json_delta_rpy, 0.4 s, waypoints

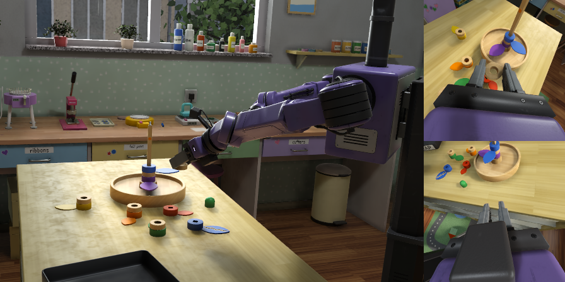R 489 11 141, 29 76 -58, 93 -36 0, 20. L 460 378 156, 80 -17 -58, -20 -98 1, 38. Camera -254 1569 543, 45 -86 -23, -88 -47 6

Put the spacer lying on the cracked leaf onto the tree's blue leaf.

{"right": {"position": {"x": 0.3, "y": -0.3, "z": -0.1}}, "left": {"position": {"x": 116.6, "y": -66.6, "z": 113.9}, "rotation": {"roll": 0.1, "pitch": 0.2, "yaw": 10.9}, "grip": 0.30}}
